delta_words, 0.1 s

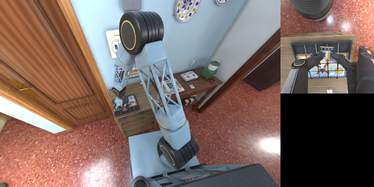R -161 815 472, 0 100 0, -97 0 -23, 21, tips 0 -22 176, 30 106 172, 0 22 179, -30 100 175. Camera 893, 0 78 62, 100 0 0

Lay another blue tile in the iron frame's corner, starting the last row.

R left 48 down 6 near 17 ccw 3 tipleft 1 close 15t500509497i500501499m500486495r500500500
